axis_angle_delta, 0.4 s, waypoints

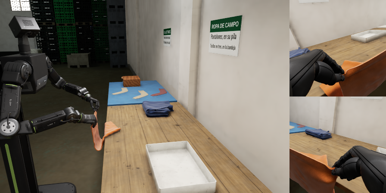R 438 -129 937, 8 58 -81, 97 15 21, 0, tips 13 36 105, 18 45 106, 2 43 107, -10 39 102, -23 39 92. L 435 135 937, 10 -58 -81, -97 13 -21, 0, tips 12 -31 105, 19 -43 106, 6 -42 106, -11 -38 103, -24 -39 92. Base. Camera 604 -1399 1470, 14 95 -28, 99 -15 -1

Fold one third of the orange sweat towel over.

right position: 0.0 0.0 -2.6; rotation: -0.91 0.03 -0.42 0.1; thumb: 0.4 3.3 -1.9; index: -0.1 -2.1 -0.9; middle: 0.3 -1.3 -0.7; ring: 0.0 0.0 0.0; little: 0.0 0.0 0.0
left position: -0.1 0.0 -2.5; rotation: 0.99 0.02 0.12 0.1; thumb: 0.5 -3.5 -1.9; index: -0.4 2.0 -1.0; middle: -0.2 1.1 -0.6; ring: 0.0 -0.1 0.0; little: 0.0 0.0 0.0
base: 0.0 0.0 0.0
